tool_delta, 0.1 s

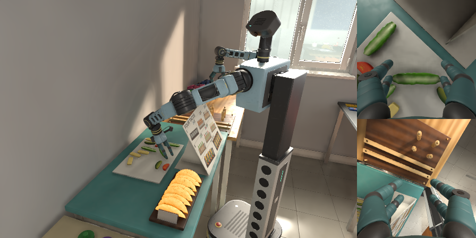R 287 482 1676, 0 100 0, 100 0 8, 53, tips 19 -35 131, 19 35 131, -19 35 131, -19 -35 131. L -68 746 1189, 31 94 14, 40 0 -92, 94, tips 19 56 132, 19 -54 132, -19 -59 131, -19 59 131. Base. Camera 1629, 0 42 91, 100 -1 0

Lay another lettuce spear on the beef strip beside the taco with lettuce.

R500501500500500500501t500500500i500500500m500500500r500500500 L504513443502500495499t500500500i500500500m500505501r500495501 B500500500
